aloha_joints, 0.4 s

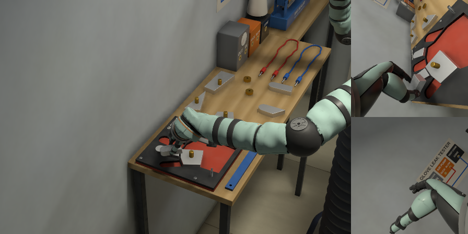R joints 44 15 -14 138 26 -91 148, 480 -72 482, 59 79 17, 81 -59 -5, 81, tips 13 -10 103, 18 89 104, 3 89 105. L joints 36 67 -37 70 119 -49 -60, 566 438 81, 31 13 -94, -57 82 -8, 12, tips 13 -21 104, 13 -54 105, 5 -38 53. Torso joints 281. Base. Camera -44 1471 1096, 40 -69 -60, -87 -49 -2
[0.634, 1.170, -0.638, 1.224, 2.070, -0.857, -1.053, 0.15, 0.013, -0.021, 0.104, 0.013, -0.054, 0.105, 0.005, -0.038, 0.053, 0.768, 0.256, -0.237, 2.410, 0.455, -1.589, 2.592, 1.00, 0.013, -0.010, 0.103, 0.018, 0.089, 0.104, 0.003, 0.089, 0.105, 0.281, 0.000, 0.000, 0.000]

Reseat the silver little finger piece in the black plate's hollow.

[0.599, 1.136, -0.660, 1.242, 1.922, -0.731, -1.095, 0.00, 0.014, -0.034, 0.101, 0.015, -0.041, 0.101, 0.005, -0.038, 0.053, 0.768, 0.256, -0.237, 2.410, 0.455, -1.589, 2.592, 1.00, 0.013, -0.010, 0.103, 0.018, 0.089, 0.104, 0.003, 0.089, 0.105, 0.281, 0.000, 0.000, 0.000]
